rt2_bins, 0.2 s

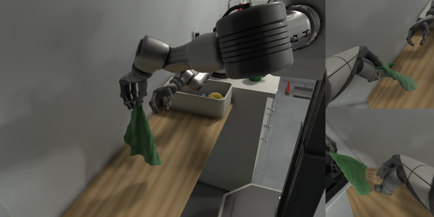R 541 153 211, -31 86 -40, 94 34 0, 28, tips 15 29 134, 25 73 136, 6 72 135, -11 73 131. L 524 382 371, 0 9 -100, -91 41 3, 0, tips 19 -50 131, 26 -65 136, 7 -61 135, -11 -57 131. Camera 139 1014 818, 35 -77 -54, -92 -38 -6

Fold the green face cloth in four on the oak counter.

0 128 128 128 128 128 128 187 128 128 128 128 128 128 128 128 128 128 128 128 131 111 129 130 127 108 255 128 127 128 128 128 128 128 128 128 128 128 128
